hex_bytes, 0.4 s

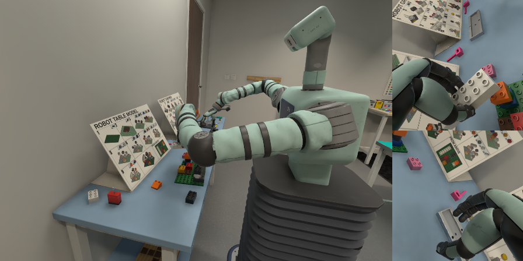R 92 351 1090, 0 100 0, -98 0 -21, 46, tips 13 10 104, 18 68 105, 3 69 105. L -52 354 804, -1 100 1, 30 1 -95, 26, tips 13 -20 104, 19 -57 105, 3 -58 105. Base. Camera 483, 2 33 94, 100 -5 0

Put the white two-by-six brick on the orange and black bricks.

8008008008008008006E9800800800800800800800800800A0D8318137F07FFB4DDCD800800800800800800800800800800800800
